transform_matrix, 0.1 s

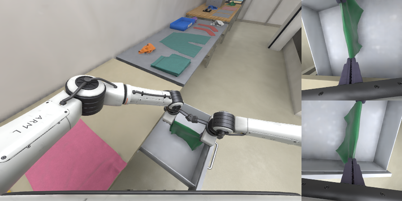R 386 -283 788, 21 -15 -97, 80 -54 26, 2. L 486 -130 788, 22 -14 -97, -80 54 -26, 2. Base. Head 0 50. Camera 147 0 1373, 64 0 -77, 0 -100 0
right matrix: 0.560 0.801 0.213 0.386 0.829 -0.540 -0.146 -0.283 -0.002 0.258 -0.966 0.788; gripper: 0.002
left matrix: -0.559 -0.801 0.215 0.486 -0.829 0.540 -0.144 -0.130 -0.001 -0.259 -0.966 0.788; gripper: 0.002
base: 0.000 0.000 0.000
head: 0.001 0.873

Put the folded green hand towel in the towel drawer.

right matrix: 0.559 0.801 0.214 0.370 0.829 -0.540 -0.145 -0.272 -0.001 0.259 -0.966 0.778; gripper: 0.003
left matrix: -0.559 -0.801 0.215 0.471 -0.829 0.541 -0.143 -0.120 -0.001 -0.258 -0.966 0.779; gripper: 0.001
